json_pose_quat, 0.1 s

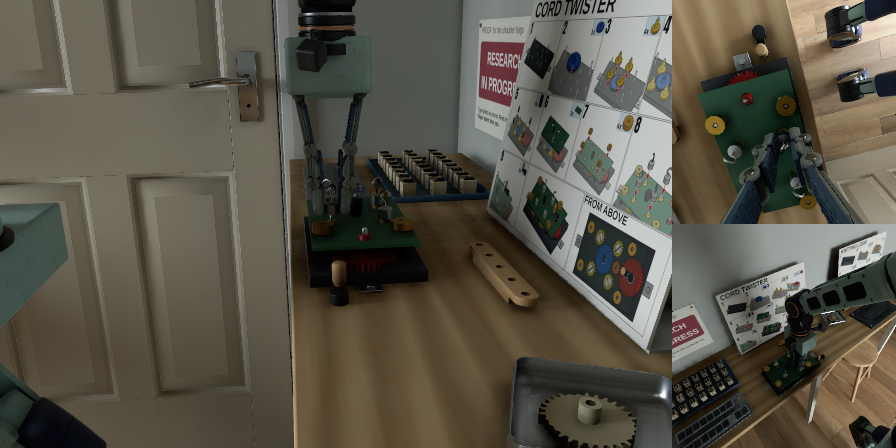R 446 87 76, 0 1 -100, -100 0 0, 17. Base. Camera 401 -610 261, 7 95 -30, 100 -8 -2
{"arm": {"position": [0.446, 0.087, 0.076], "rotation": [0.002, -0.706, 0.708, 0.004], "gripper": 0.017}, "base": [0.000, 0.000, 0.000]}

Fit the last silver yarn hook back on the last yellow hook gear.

{"arm": {"position": [0.446, 0.086, 0.071], "gripper": 0.000}}
